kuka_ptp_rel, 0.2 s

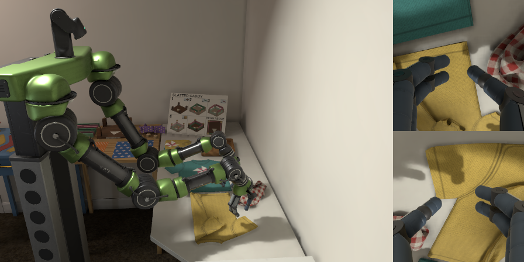R joints -23 36 65 12 -64 163, 682 61 70, -1 0 -100, -77 -63 1, 43, tips 0 -31 146, 12 29 146, -12 29 147. L joints 6 20 93 9 -79 165, 626 263 73, -8 2 -100, 98 -18 -8, 23, tips 0 20 146, 12 -20 147, -12 -19 147. Torso joints 581. Base. Camera 594 -1108 914, -8 92 -38, 100 9 0

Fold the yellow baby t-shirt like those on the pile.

R: PTP_REL {A1 0.17, A2 3.20, A3 -4.42, A4 -1.20, A5 -0.98, A6 0.67}
R: GRIP(33.9)
R: SET_thumb({thumb_x 0.0, thumb_y 2.7, thumb_z 0.0})
R: SET_index({index_x 0.0, index_y -3.5, index_z 0.1})
R: SET_middle({middle_x 0.0, middle_y -3.7, middle_z 0.1})
L: GRIP(22.5)
